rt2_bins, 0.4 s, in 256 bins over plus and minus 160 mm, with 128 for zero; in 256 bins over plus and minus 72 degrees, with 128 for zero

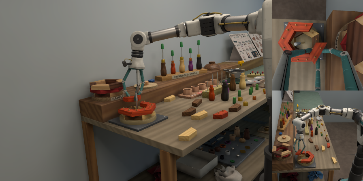R 686 -84 102, 9 13 -99, 80 -60 0, 37, tips 0 -30 199, 19 13 198, -19 13 199. Base. Camera -88 833 403, 62 -75 -22, -78 -62 -7

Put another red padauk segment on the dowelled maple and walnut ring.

0 126 128 114 128 128 128 223 128 128 128 128 128 128 128 128 128 128 128 128
